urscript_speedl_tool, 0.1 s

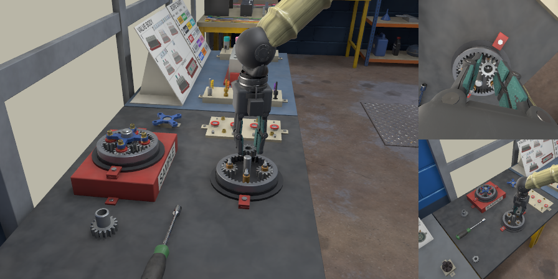R 97 432 787, -1 100 0, 99 1 11, 35. Base. Camera 509, 0 47 88, 100 0 0

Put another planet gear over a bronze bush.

speedl(in_tool([0.004, 0.000, 0.047, 0.00, 0.00, 0.00]), a=5)
rq_move(255)
set_base([0.000, 0.000, 0.00])
